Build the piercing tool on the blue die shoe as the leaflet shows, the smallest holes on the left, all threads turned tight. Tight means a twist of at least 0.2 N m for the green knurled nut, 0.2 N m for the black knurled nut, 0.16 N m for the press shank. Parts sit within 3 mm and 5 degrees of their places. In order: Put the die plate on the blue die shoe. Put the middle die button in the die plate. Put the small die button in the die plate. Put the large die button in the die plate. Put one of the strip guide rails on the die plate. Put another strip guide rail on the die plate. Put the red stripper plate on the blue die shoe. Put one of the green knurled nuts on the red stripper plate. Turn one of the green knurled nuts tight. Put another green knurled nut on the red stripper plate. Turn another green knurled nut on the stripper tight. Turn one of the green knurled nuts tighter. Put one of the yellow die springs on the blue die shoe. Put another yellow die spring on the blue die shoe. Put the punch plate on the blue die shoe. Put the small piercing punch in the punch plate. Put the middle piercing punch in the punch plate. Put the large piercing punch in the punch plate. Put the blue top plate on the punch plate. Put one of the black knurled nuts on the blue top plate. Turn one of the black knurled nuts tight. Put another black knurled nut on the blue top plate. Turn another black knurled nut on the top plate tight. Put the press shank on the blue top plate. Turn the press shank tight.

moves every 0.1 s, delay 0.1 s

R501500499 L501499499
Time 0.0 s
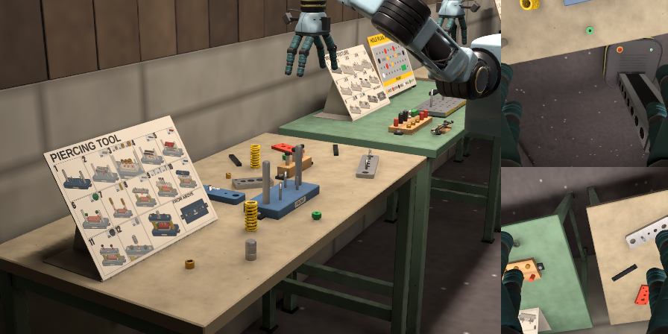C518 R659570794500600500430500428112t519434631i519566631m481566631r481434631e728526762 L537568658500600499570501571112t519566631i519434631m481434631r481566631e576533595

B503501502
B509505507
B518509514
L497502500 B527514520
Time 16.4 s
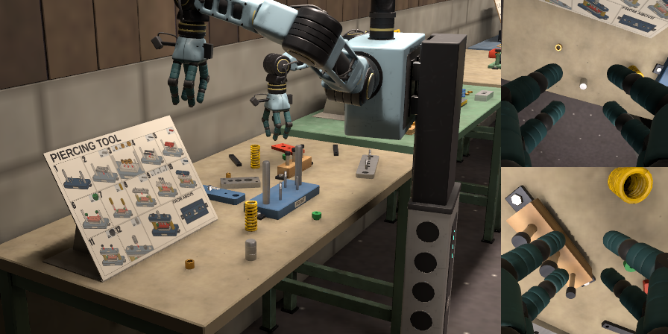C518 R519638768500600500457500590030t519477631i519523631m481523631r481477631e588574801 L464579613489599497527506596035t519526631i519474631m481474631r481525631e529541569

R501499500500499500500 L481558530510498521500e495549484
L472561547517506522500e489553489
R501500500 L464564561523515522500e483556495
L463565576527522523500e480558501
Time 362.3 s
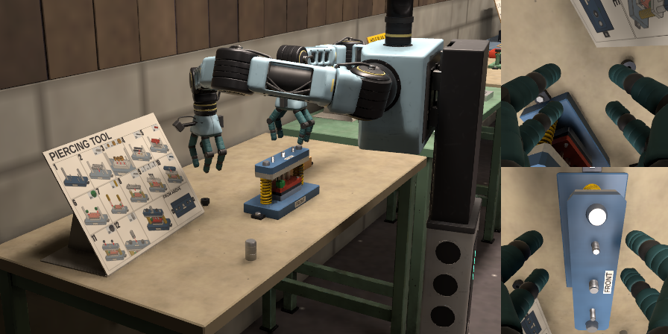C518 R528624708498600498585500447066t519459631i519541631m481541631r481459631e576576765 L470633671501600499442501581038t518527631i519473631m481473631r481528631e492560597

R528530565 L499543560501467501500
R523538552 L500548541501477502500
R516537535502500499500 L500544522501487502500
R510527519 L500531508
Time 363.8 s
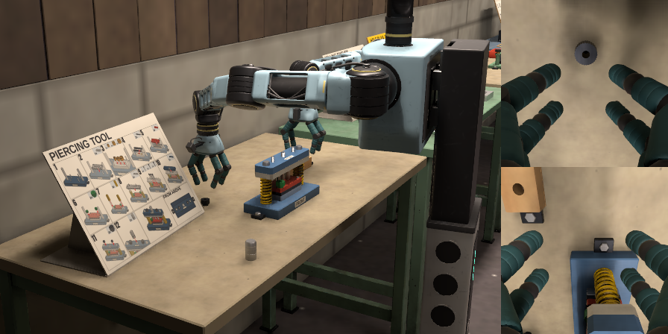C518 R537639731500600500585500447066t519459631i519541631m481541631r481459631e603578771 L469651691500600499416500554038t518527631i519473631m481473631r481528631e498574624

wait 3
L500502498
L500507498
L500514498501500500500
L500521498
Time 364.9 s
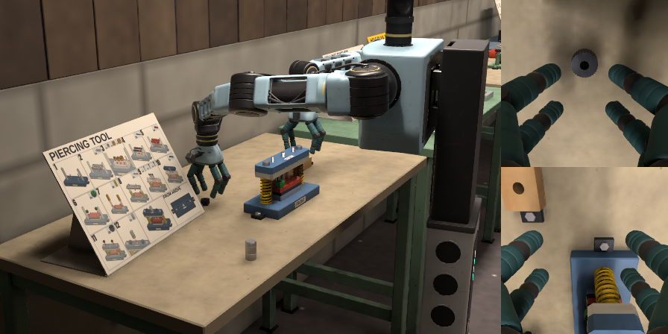C518 R537639731500600500585500447066t519459631i519541631m481541631r481459631e603578771 L469658691500600500416500554038t518527631i519473631m481473631r481528631e499579625

L501509498t500498499i500504499m500503499r500496499
Lt500494497i500512495m500509496r500490496
Lt500487494i500521490m500518492r500482491
Lt500482493i500526487m500523489r500477488
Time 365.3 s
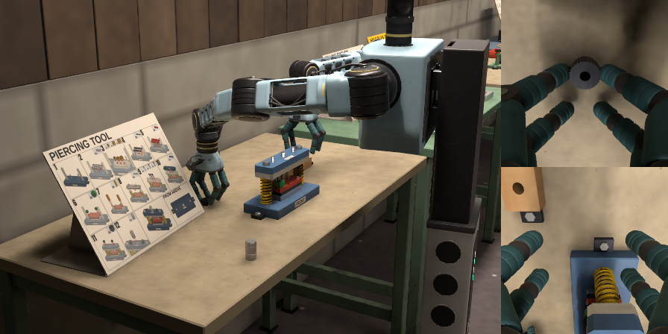C518 R537639731500600500585500447066t519459631i519541631m481541631r481459631e603578771 L469664691500600500416500554021t519519631i519482631m481484630r481515630e500582626

Lt500483493m500516492r500484491
Lt500482493i500527487m500513493r500487493
hold
L501499499
L501493499
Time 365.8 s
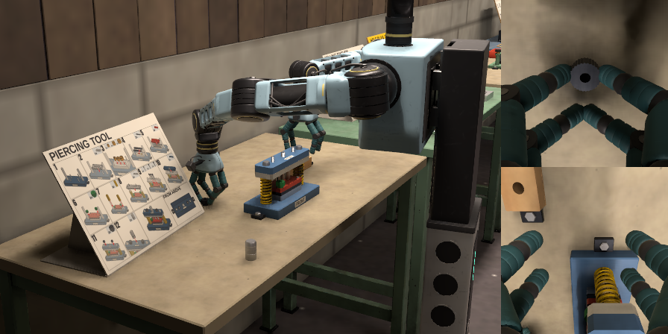C518 R537639731500600500585500447066t519459631i519541631m481541631r481459631e603578771 L469664691500600500416500554018t519518630i519483631m481494626r481505626e500582626

L501484499500499500500t500487496i500519492m500506498r500494498
L505469498500496500500t500492498i500512496m500499501r500501501
L512455496500492500500
L522444493500483500500t500491497i500514495m500502499r500498499
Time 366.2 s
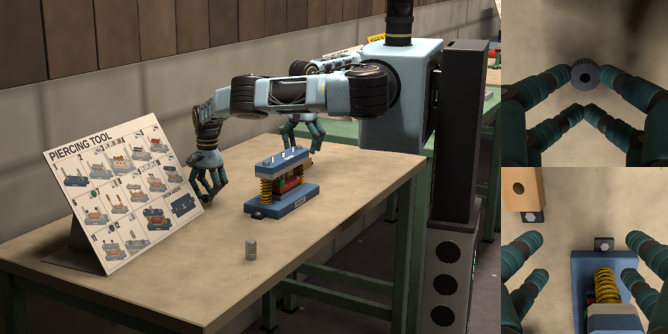C518 R537639731500600500585500447066t519459631i519541631m481541631r481459631e603578771 L469661691500600500415500553019t519518630i519483631m481493627r481505627e499579625

L532438491500475500500t500489496i500517493m500505497r500495497
L540436490500465499500t500487495i500520491m500508496r500492496
L545435489500458499500t500485494i500523490m500509495r500491495
L548436488499452499500t500484493i500525488m500511494r500489494e503452481
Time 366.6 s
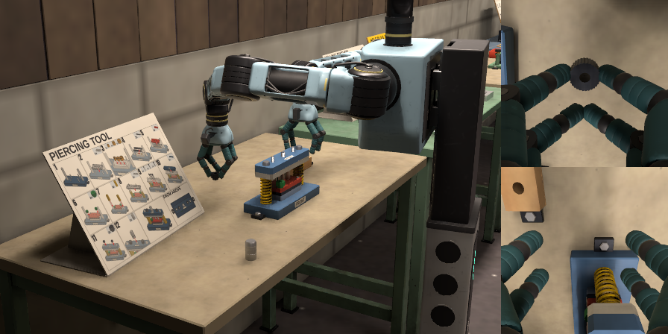C518 R537639731500600500585500447066t519459631i519541631m481541631r481459631e603578771 L477642689499600501405499531019t519518630i519482631m481493627r481506627e495566617

L548437488499450499500t500482493i500527487m500513493r500487493
L549444488499449499500t500483493
L548453488499450499500
L547468488499454499500i500528486
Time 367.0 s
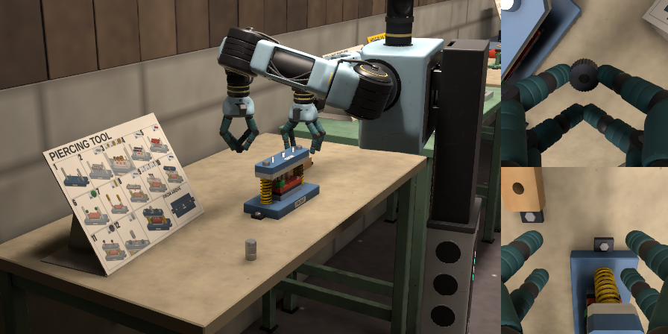C518 R537639731500600500585500447066t519459631i519541631m481541631r481459631e603578771 L492622686499600501402499478018t519517630i519483631m481494626r481505626e496550610

L544483489500460499500
L536501491500469499500
L527514493500478498500
L517521495500486498500
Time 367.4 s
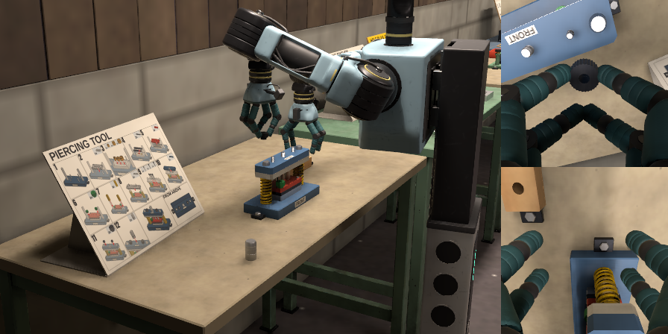C518 R537639731500600500585500447066t519459631i519541631m481541631r481459631e603578771 L505614683498600501420499440018t519517630i519483631m481494626r481505626e499542608

L509522497
L504516498t500486495i500524489m500510495r500491495
Lt500491498i500516494m500502500r500498500
L501502498500500500500t500493498i500514495m500499500r500501500
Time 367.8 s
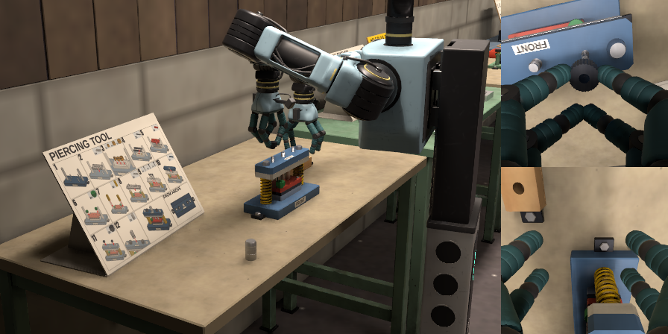C518 R537639731500600500585500447066t519459631i519541631m481541631r481459631e603578771 L510621682500600500430500428018t519517630i519483631m481494626r481505626e499543609

Li500513495
Lm500501500
Lr500499500
L500502499
L501505499
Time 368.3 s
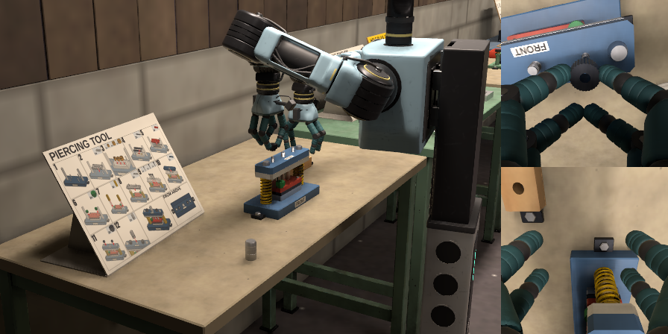C518 R537639731500600500585500447066t519459631i519541631m481541631r481459631e603578771 L510622682500600500430500428019t519518631i519482631m481492627r481507627e499544609

L501508498
L501509498
L501509498500501500500
L501508499
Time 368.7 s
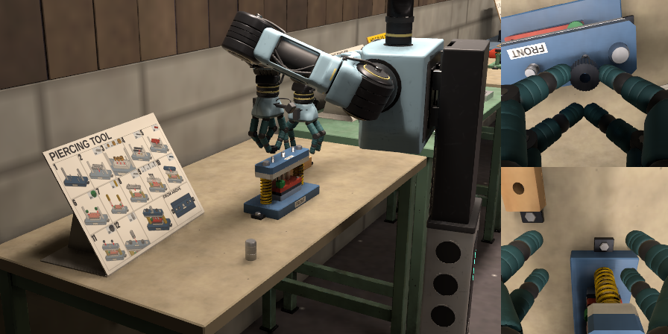C518 R537639731500600500585500447066t519459631i519541631m481541631r481459631e603578771 L510624682500600500430500428019t519518631i519482631m481492628r481507627e498544610

L501507499
L501505499500500501500
L501504498
hold
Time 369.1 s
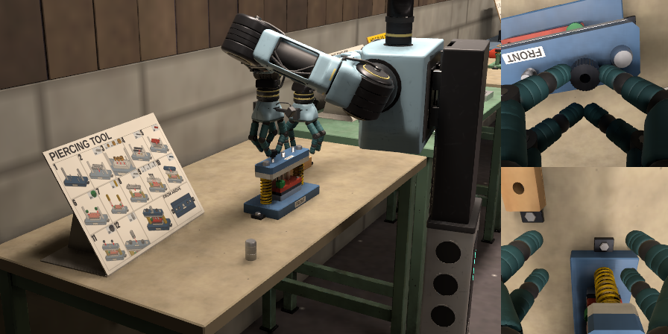C518 R537639731500600500585500447066t519459631i519541631m481541631r481459631e603578771 L510627682500600500430500429019t519518631i519482631m481492628r481507627e498546611

hold
hold
L500499499
hold
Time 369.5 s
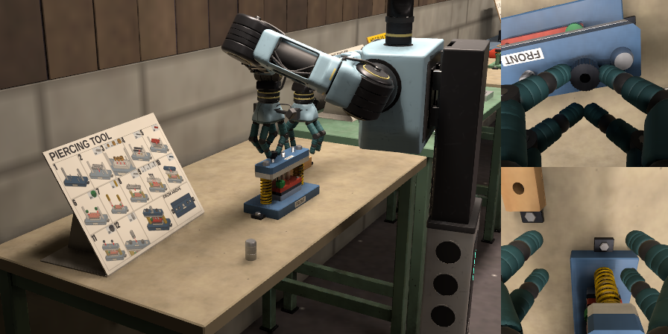C518 R537639731500600500585500447066t519459631i519541631m481541631r481459631e603578771 L510627682499600500430499429019t519518631i519482631m481492628r481507627e498546611

Lt500490497i500516494m500503498r500496498
L501501499t500488496i500519493m500506497r500493497
L501503499t500487496i500520492m500507497
L501504499
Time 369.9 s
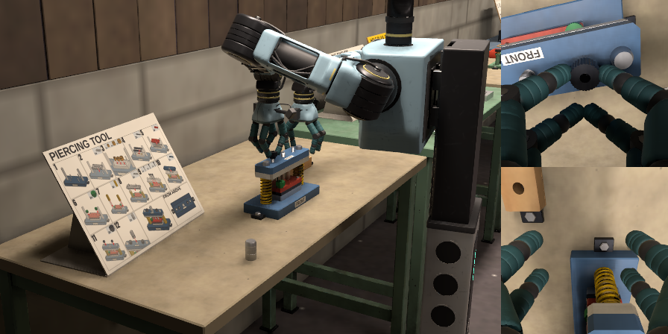C518 R537639731500600500585500447066t519459631i519541631m481541631r481459631e603578771 L510627682499600500430499429019t519518631i519483631m481493627r481506627e498546611

L501505499500504500500r500494497
L503504500500523500500
L506502502500545499500t500486494i500521491m500508496r500492496
L508502503500562499500t500484493i500524489m500511494r500489494
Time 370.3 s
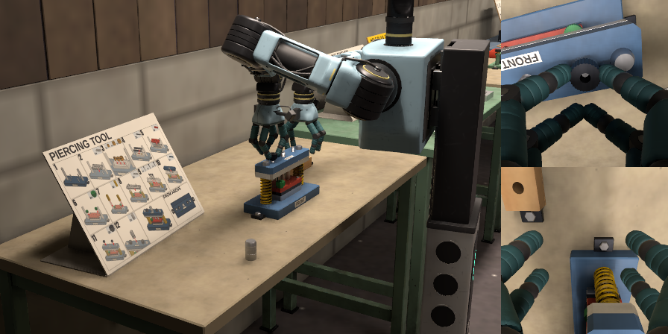C518 R537639731500600500585500447066t519459631i519541631m481541631r481459631e603578771 L510628682499600500428499431019t519518631i519483631m481493627r481506627e498547611

L510501502500570499500t500482492i500528486m500514492r500486492e497510502
L511501500501574500500t500480491i500532483m500518489r500482489e497509500
L511501498501575500500t500477489i500535479m500521486r500479486e497509499
L511501496501575500500t500475487i500538475m500524483r500476483e496510497
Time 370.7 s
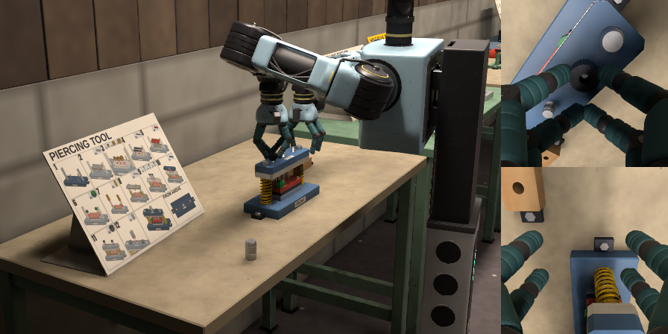C518 R537639731500600500585500447066t519459631i519541631m481541631r481459631e603578771 L513629682500600500400500498017t519517630i519483631m481494627r481505627e497550612

L510501494500575499500e496509496
L508501492500575499500i500538476m500524484
L507501490500575499500
L505501489501575499500
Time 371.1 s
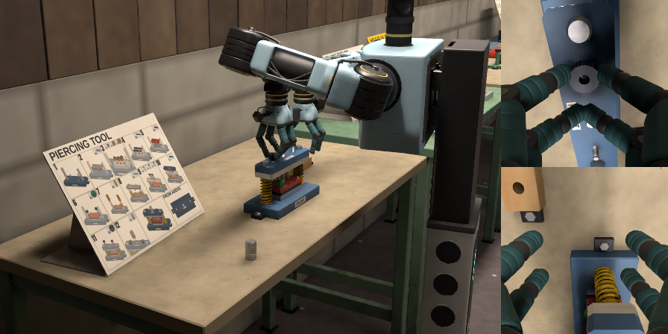C518 R537639731500600500585500447066t519459631i519541631m481541631r481459631e603578771 L516629681500600500431500572017t519516630i519483631m481494626r481504626e496552611

L503500488501575499500
L501501488501575499500
L499501488500575500500
L497501489500575500500e497506491
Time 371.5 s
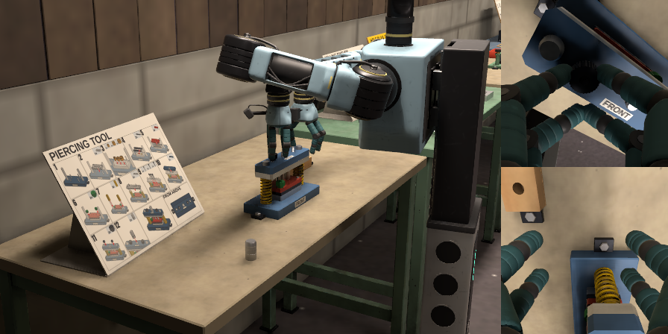C518 R537639731500600500585500447066t519459631i519541631m481541631r481459631e603578771 L517629679500600500496500600016t519516630i519483631m481495626r481504626e494555607

L495501490500575500500
L493500491500575499500
L492500492500572499500t499481492i501530484m500518489r500482489
L493500494500553499500t500494498i500511496m500507497r500493497
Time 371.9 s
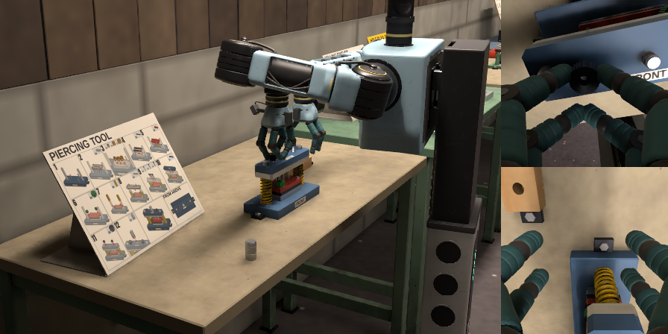C518 R537639731499600500585500447066t519459631i519541631m481541631r481459631e603578771 L516629676500600500571500571016t519516630i519483631m481495626r481504626e493557604

L496500496t500501500i500499500m500499500r500501500
L499498497t500502500i500497500m500497500r500503500
L501496498500500500500t500502500i500497500m500497500r500503500
L504495499500478500500i500498500
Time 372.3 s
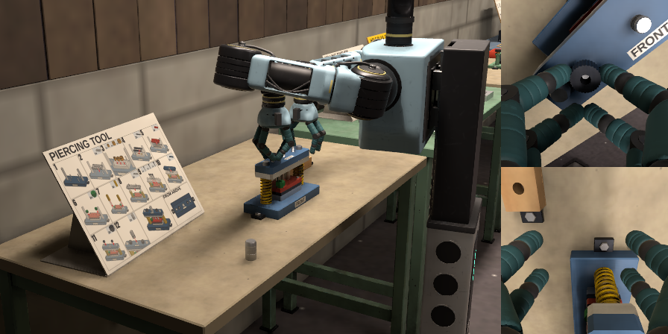C518 R537639731500600500585500447066t519459631i519541631m481541631r481459631e603578771 L514629675501600500597499523021t519519630i519482631m481492627r481507627e493559603

L507495501500455501500e502492504
L509497503500438501500t500500499e503490507
L509499505500430501500e504490510
L507499507500427500500e504491511
